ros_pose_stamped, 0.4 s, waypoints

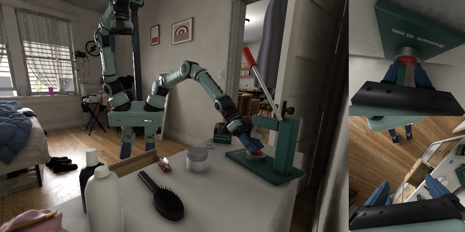R 297 22 1226, 0 0 -100, 0 100 0, 94. L 551 585 831, 62 41 -67, -55 83 0, 42. Camera 1122 272 1070, -98 0 -20, 0 100 1
right_pose: {position: {x: 0.2967, y: 0.0215, z: 1.2263}, orientation: {x: 0.000, y: 1.000, z: 0.000, w: 0.000}}
right_gripper: {position: 0.0940}
left_pose: {position: {x: 0.5514, y: 0.5851, z: 0.8307}, orientation: {x: -0.265, y: 0.875, z: 0.118, w: 0.388}}
left_gripper: {position: 0.0417}

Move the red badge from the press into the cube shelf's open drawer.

left_pose: {position: {x: 0.5197, y: 0.5643, z: 0.8731}, orientation: {x: -0.255, y: 0.878, z: 0.114, w: 0.389}}
left_gripper: {position: 0.0358}
